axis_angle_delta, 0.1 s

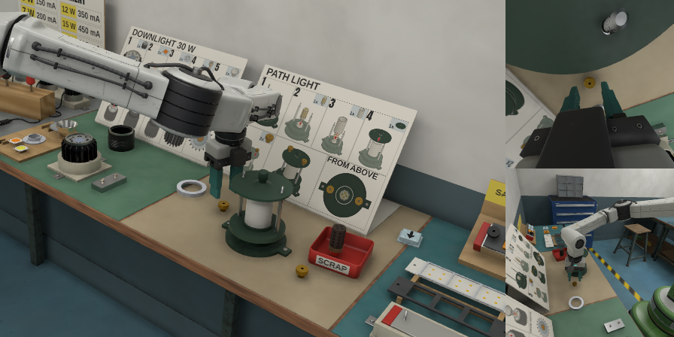R 799 -254 906, 0 0 -100, -90 44 0, 42. Camera -275 -771 1552, 83 35 -44, 43 -90 10

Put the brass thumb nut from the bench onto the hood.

position: 0.0 0.0 -0.6
